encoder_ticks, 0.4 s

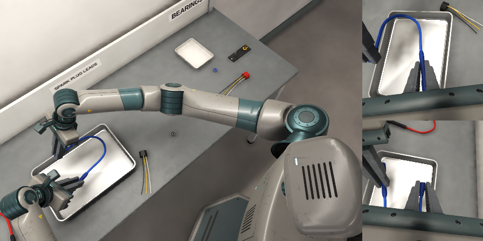R joints 72 3 -50 62 -119 83 -21, 804 76 976, 25 44 -86, 91 -42 5, 15. L joints 60 27 -42 81 -100 96 -58, 698 128 932, -1 -50 -87, -99 15 -8, 12. Torso joints 695. Base. Camera 241 204 1897, 21 -42 -89, -91 -42 -1
2862,2087,1483,2748,689,2989,1808,15,2732,2352,1571,2972,905,3144,1385,12,695,0,0,2048

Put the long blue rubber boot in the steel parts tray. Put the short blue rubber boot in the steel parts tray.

2846,2087,1475,2744,686,2971,1796,0,2686,2354,1554,2954,882,3092,1346,0,695,0,0,2048
